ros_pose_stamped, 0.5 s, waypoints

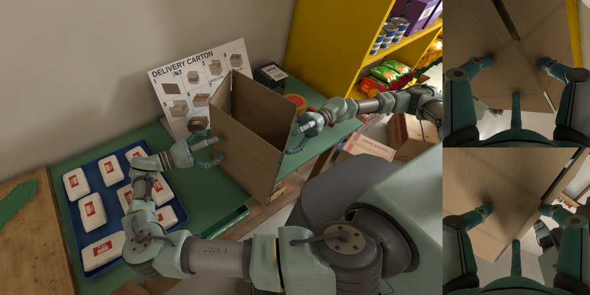R 402 3 146, -5 100 -1, -100 -5 0, 89, tips 0 -53 147, 45 26 146, -46 27 147. L 501 215 144, -9 -100 0, 100 -9 0, 90, tips 0 53 146, 46 -27 147, -45 -27 146. Base. Camera 55 432 733, 55 -30 -78, -49 -87 -2
right_pose: {position: {x: 0.4022, y: 0.0026, z: 0.1459}, orientation: {x: -0.512, y: 0.491, z: 0.511, w: 0.486}}
right_gripper: {position: 0.0894}
right_thumb: {thumb_x: 0.0000, thumb_y: -0.0531, thumb_z: 0.1469}
right_index: {index_x: 0.0449, index_y: 0.0255, index_z: 0.1459}
right_middle: {middle_x: -0.0462, middle_y: 0.0265, middle_z: 0.1466}
left_pose: {position: {x: 0.5008, y: 0.2150, z: 0.1440}, orientation: {x: 0.521, y: 0.479, z: -0.521, w: 0.478}}
left_gripper: {position: 0.0896}
left_thumb: {thumb_x: 0.0000, thumb_y: 0.0525, thumb_z: 0.1465}
left_index: {index_x: 0.0458, index_y: -0.0270, index_z: 0.1470}
left_middle: {middle_x: -0.0455, middle_y: -0.0265, middle_z: 0.1463}
base: {forward: 0.0000, left: 0.0000, turn_left: 0.000}

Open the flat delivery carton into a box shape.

right_pose: {position: {x: 0.3593, y: 0.0030, z: 0.1462}, orientation: {x: -0.480, y: 0.519, z: 0.483, w: 0.517}}
right_gripper: {position: 0.0901}
right_thumb: {thumb_x: 0.0000, thumb_y: -0.0530, thumb_z: 0.1469}
right_index: {index_x: 0.0452, index_y: 0.0265, index_z: 0.1470}
right_middle: {middle_x: -0.0455, middle_y: 0.0258, middle_z: 0.1465}
left_pose: {position: {x: 0.5500, y: 0.2180, z: 0.1454}, orientation: {x: 0.528, y: 0.470, z: -0.530, w: 0.468}}
left_gripper: {position: 0.0899}
left_thumb: {thumb_x: 0.0000, thumb_y: 0.0526, thumb_z: 0.1465}
left_index: {index_x: 0.0459, index_y: -0.0260, index_z: 0.1460}
left_middle: {middle_x: -0.0457, middle_y: -0.0270, middle_z: 0.1460}
base: {forward: 0.0000, left: 0.0001, turn_left: 0.000}
